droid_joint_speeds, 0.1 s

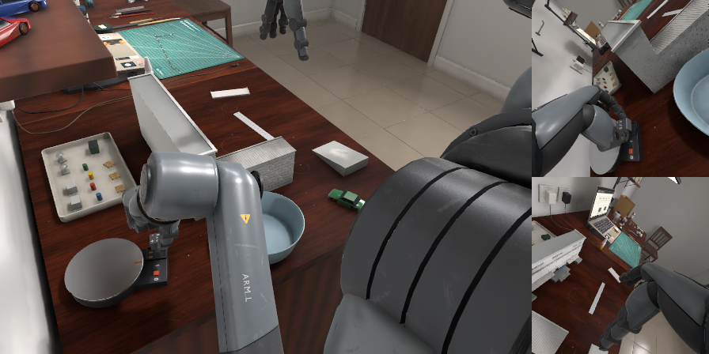R joints 75 46 -50 93 -125 87 -125, 606 -31 263, 0 0 -100, 100 0 0, 96, tips 17 -13 122, 29 106 124, 6 107 125, -18 107 121. L joints -14 24 -9 135 3 -82 19, 447 303 63, 2 13 -99, -100 -6 -2, 6, tips 16 -32 122, 25 -63 124, 6 -45 64, -14 -43 57. Torso joints 587. Camera 24 370 540, 64 -40 -66, -52 -85 2

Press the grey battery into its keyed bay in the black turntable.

[0.00, -0.01, 0.00, 0.00, 0.00, 0.00, 0.00, 0.00, 0.000, 0.000, 0.000, 0.000, 0.000, 0.000, 0.000, 0.000, 0.000, 0.000, 0.000, 0.000, 0.00, 0.00, 0.02, -0.06, 0.01, 0.06, -0.01, 1.00, 0.000, 0.000, 0.000, 0.000, 0.000, 0.000, 0.000, 0.000, 0.000, 0.000, 0.000, 0.000, 0.000]
